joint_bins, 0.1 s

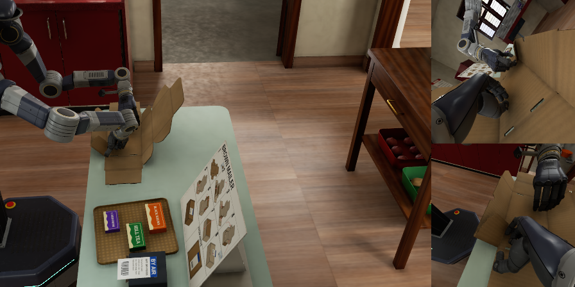R joints 28 77 -112 66 122 -63 -48, 432 -93 755, -43 -16 -89, 11 97 -23, 26, tips 17 18 106, 16 75 107, 6 43 74, -10 40 66, -22 39 59. L joints 15 28 -16 64 71 -84 -106, 522 57 759, 26 -44 -86, 14 90 -42, 3, tips 14 -39 122, 21 -57 125, 4 -57 125, -12 -58 122, -27 -60 109. Torso joints 529. Base. Camera 598 -1757 2054, 12 79 -60, 99 -13 4

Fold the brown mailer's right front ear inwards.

131 130 130 131 127 128 128 68 128 128 128 128 128 128 128 128 128 128 128 128 128 128 128 128 128 128 128 128 128 128 57 128 128 128 128 128 128 128 128 128 128 128 128 128 128 128 128 128 128 128
